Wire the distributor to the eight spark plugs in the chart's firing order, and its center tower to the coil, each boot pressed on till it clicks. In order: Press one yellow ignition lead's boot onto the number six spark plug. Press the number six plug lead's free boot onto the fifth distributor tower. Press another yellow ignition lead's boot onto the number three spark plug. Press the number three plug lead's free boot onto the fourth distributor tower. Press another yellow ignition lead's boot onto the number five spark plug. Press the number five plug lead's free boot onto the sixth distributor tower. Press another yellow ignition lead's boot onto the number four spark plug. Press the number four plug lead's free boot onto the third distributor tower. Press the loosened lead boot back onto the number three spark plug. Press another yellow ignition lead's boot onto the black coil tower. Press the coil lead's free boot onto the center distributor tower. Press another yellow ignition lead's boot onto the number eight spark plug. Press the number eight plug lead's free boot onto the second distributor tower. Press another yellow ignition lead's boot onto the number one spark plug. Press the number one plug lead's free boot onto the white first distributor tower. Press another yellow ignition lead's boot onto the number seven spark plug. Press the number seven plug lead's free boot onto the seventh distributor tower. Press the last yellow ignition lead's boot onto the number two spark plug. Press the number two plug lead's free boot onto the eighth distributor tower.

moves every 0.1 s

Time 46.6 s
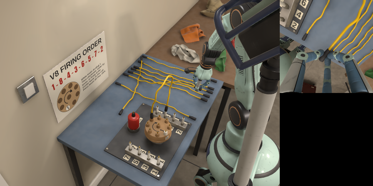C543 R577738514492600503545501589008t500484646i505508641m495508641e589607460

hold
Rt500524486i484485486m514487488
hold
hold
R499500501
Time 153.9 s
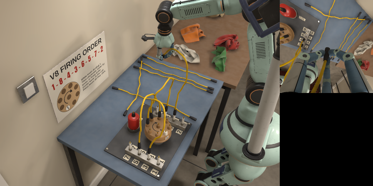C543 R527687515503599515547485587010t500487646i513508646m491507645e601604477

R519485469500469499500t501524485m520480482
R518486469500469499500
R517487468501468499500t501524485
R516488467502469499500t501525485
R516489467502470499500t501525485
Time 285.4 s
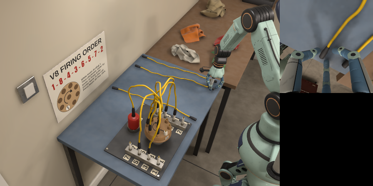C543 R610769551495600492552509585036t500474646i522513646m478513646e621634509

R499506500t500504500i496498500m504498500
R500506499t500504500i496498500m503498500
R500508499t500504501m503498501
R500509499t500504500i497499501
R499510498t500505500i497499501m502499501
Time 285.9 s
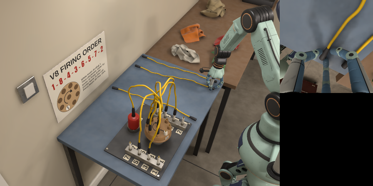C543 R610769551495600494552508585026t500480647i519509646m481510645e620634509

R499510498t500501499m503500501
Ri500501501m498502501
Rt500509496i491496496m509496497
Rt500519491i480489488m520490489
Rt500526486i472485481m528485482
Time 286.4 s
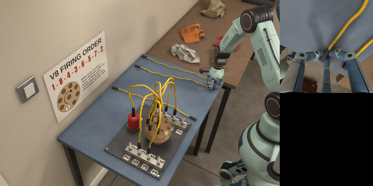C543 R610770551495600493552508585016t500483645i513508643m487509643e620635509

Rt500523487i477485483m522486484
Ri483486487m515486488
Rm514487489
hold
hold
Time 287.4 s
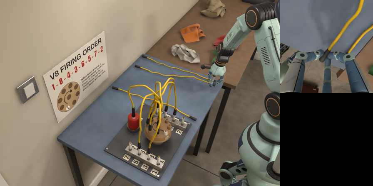C543 R607761551489599502557504582008t500484645i506508641m494508640e622628504

R453465502520507512500
R451464500523509511500
R466459494524513506500
R485455486523516501500
R501455479521518498500
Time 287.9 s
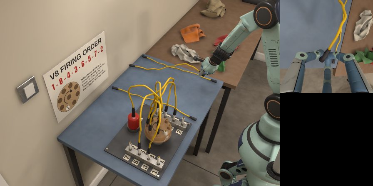C543 R590738549485587547574478563008t500484645i506508641m494508640e619613480

R516458471518520496500
R534464461515521492500
R531469456512521491500
R507471456513519494500
R486474457514517497500
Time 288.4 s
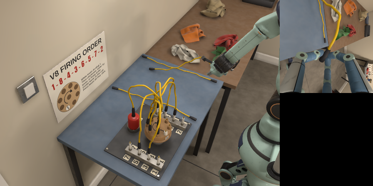C543 R601720529514572568586458527008t500484645i506508641m494508640e627603455

R477478457515515500500
R474482455516512502500
R473486454517509504500
R473489453518505506500
R472492452519501507500
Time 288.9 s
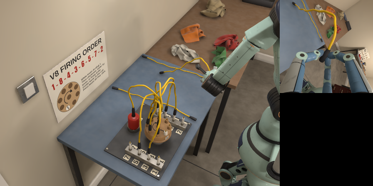C543 R588710505526550583591459496008t500484645i506508641m495508640e617605450

R472494453519497508500
R472496453519494509500
R472498452517491509500
R472500453515489509500
R472501453512488509500
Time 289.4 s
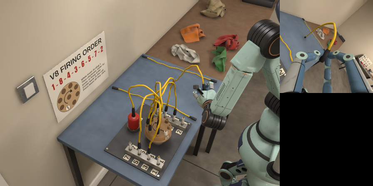C543 R572706477506520598597476499008t500484645i506508641m495508640e598613435

R472502452509488508500
R472503453507489506500
R472504454504490504500
R472505453502492502500
R472506453501493500500
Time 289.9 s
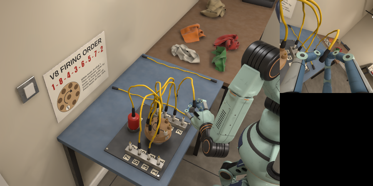C543 R556707452488511599598483514007t500484645i505508641m495508640e591621417

R472509453501494499500
R473511454500495498500
R473513455500496498500
R474516456501496498500t500523487i485486487m513487490
R474520458502496499500
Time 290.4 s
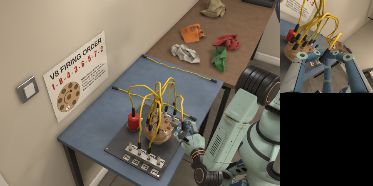C543 R541714427481510598596479521008t500484645i505508641m494508640e586633402

R472523459502497501500
R471525462502498504500
R470528468503498507500
R470530476503499508500t500523486i486485487m514488489
R473530487503501508500
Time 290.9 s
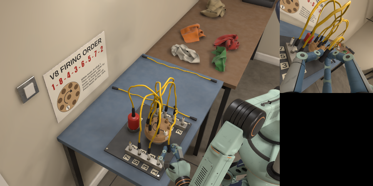C543 R525727409480503598597488520008t500484645i505508641m494508640e577657389

R477529498504501507500
R483526508503501505500
R489521512502501503500
R493516513501500502500
R496511510
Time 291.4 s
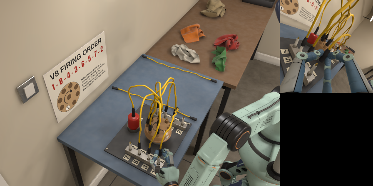C543 R519739414483497598598494517008t500484645i505508641m495508640e571674389

R498507507
R499504504i487484488
hold
hold
hold
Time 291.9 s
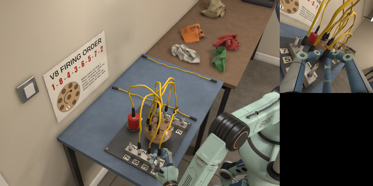C543 R518740415482497598598494518008t500483645i506508641m495507640e570675390

hold
hold
hold
hold
hold
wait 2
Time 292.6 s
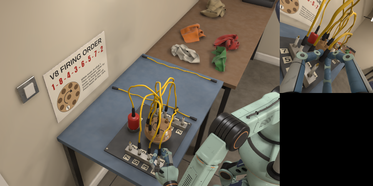C543 R518740415482497598598494518008t500483645i506507641m495507640e570675390

Rt500524485i487483487m513489490
hold
hold
hold
hold
hold
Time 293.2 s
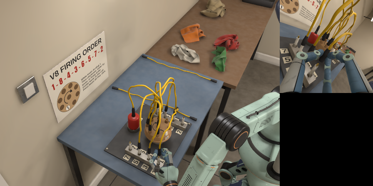C543 R518740415482497598598494518007t500483645i506507641m495508640e570675390

hold
Ri488483488
hold
hold
hold
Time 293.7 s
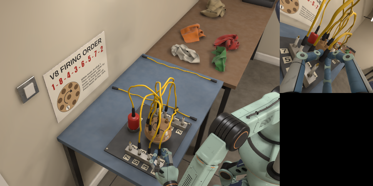C543 R518740415482497598598494518007t500483645i506507641m495507640e570675390

hold
hold
hold
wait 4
R500500501501500500500t500525485i489482488
R501500501502497501500
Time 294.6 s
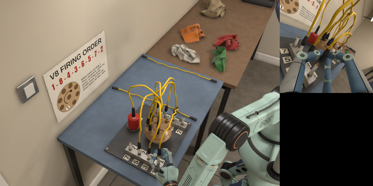C543 R518740415482497598598494518007t500483645i506507641m495507640e570675390

R501500500503493501500
R502500500506488502500
R502501500508484503500
R502501500506486502500
R502500500504491502500
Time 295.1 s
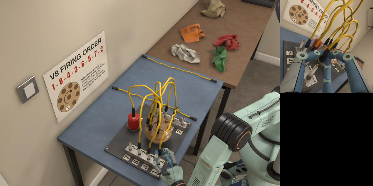C543 R519740415463487592593495536007t500483645i506507641m495507640e571673388

R501500500502495501500m512489491
hold
hold
hold
hold
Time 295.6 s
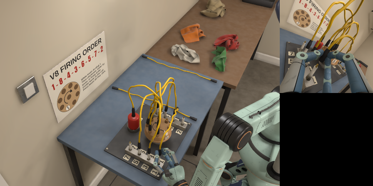C543 R519740415458485589591495542007t500483646i506507641m495507640e572673388

hold
hold
hold
hold
Rt500525484i489482488m511490492
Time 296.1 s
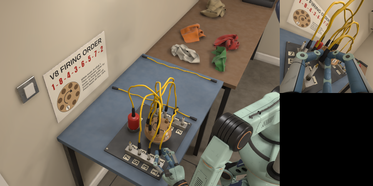C543 R519740415458485589591495542007t500483646i506507641m495507640e572673388

hold
hold
hold
hold
hold
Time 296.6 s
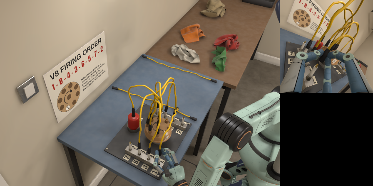C543 R519740415458485589591495542007t500483645i506507641m495507640e572673388

hold
hold
hold
hold
hold
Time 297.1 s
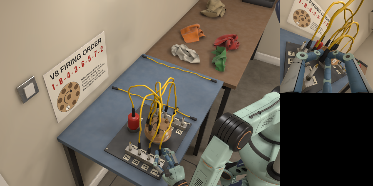C543 R519740415458485589591495542007t500483645i506507641m495507640e572673388

hold
hold
hold
hold
hold
Ri489481488m510490493
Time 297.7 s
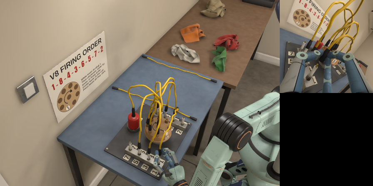C543 R519740415458485589591495542007t500483645i506507641m495507640e572673388

hold
hold
R500502499501500501500
R499504498
R499505497500500501500
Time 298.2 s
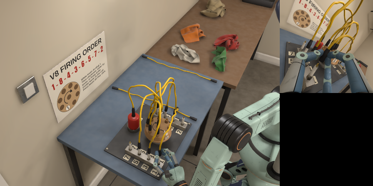C543 R519741415458484589591495542007t500483645i507507641m495507640e571674388

R500505497500500502500
R500505499
R499504502
R499504503
R500504504
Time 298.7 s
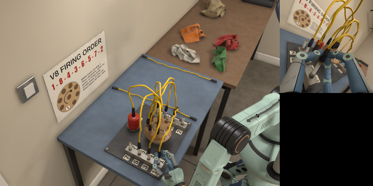C543 R518743414458483589591497542007t500483645i507507641m495507640e571677387

R500503503
R500502502
R500503501
R500504500
R500506500t501526483m508491493
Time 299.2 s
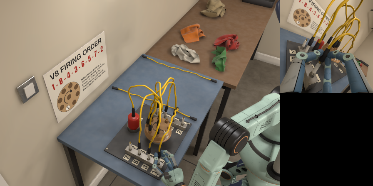C543 R518745415458483589591497542007t500483646i507507641m496507640e570679388

R500508500
R500510500
R500512500
Rt501526483i487482487m506490495
Rt500523487i481488486m511488490
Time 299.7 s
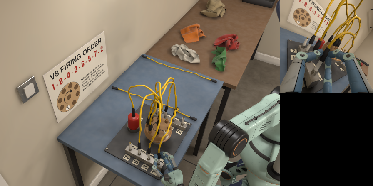C543 R518747415459482589591498542008t500483646i509506642m497508639e570681387

R501505500
R501503500
hold
hold
R500500500
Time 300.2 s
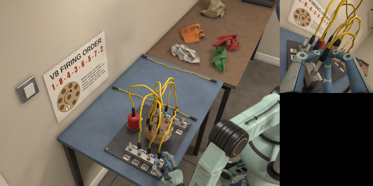C543 R518747415458482589591497542008t500483646i508507642m497507640e570681387

R500497500
hold
hold
Ri484487487m513488489
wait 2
R500500500t500512494i492493494m507493495
R500501500t500499500i499500500m501500500
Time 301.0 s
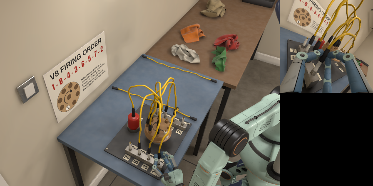C543 R518747415458483589591497542008t500483646i507507641m496508640e570680387

Rt500498500i502501500m498501500
R500501500t500496500i503502500m496502500
Rt500490500i510505502m488505503
Rt500482500i519508503m479508505
R501501499t500486500i519508504m480508505
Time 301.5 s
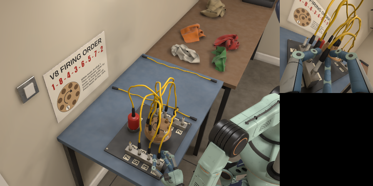C543 R518747415458483589591497542029t500472646i516512644m486512643e570680387

R502501497i514506503m485505504
R503501493m491503502
R505502489i504501501
R510503482500499498500
R514504476500497496500
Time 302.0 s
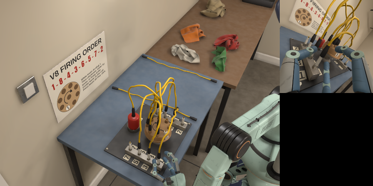C543 R521748410458483589590496542055t500464646i530517647m470518646e573681384

R517505474501493492500
R517505476501490487500
R516503483501486482500
R514501491501483478500
R513500497500482475500
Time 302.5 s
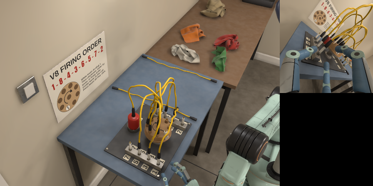C543 R529750398436497577574471561056t500464646i531517647m470518646e582671376

R512500500499482475500
R512499502497482475500
R512498503497482474500
R512498504496482474500
R513498505494483474500
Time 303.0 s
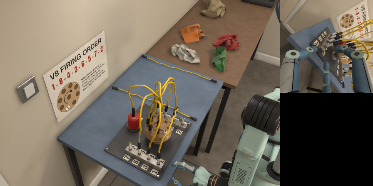C543 R536751398421536549527449582056t500464646i531517647m470518646e589644385

R513497507493483474500
R514497508493483474500
R514496510492482475500
R512495512492481476500
R505497510492479477500
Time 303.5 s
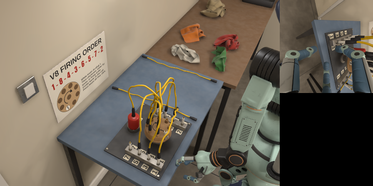C543 R545751402436575516475460588056t500464646i531517647m470518646e596620412

R497499507493478479500
R497496511495476481500
R502491517496474483500
R510487527497474484500
R517485536499474484500
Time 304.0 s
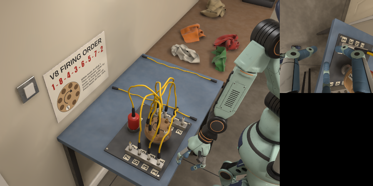C543 R548748409467593485427485567056t500464646i531517647m469518646e602611435

R524483544501474484500
R528482550503474484500
R522483551506474489500
R513483548508473495500
R509484548511472500500
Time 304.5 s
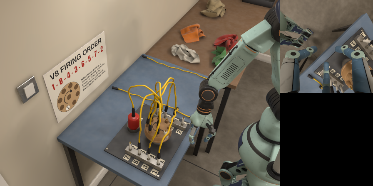C543 R563738435497598483402501522056t500464646i531517647m469518646e614605447

R507484549513473504500
R506485551514474507500
R504488552515474508500
R501492552516474507500
R498496551517474505500
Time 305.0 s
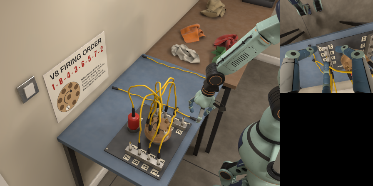C543 R567731460491600503404492475056t500464646i531517647m469518646e627602449

R495501549517474503500
R492506546517473501500
R488512542516472498500
R485517537515473495500
R482521530513473494500
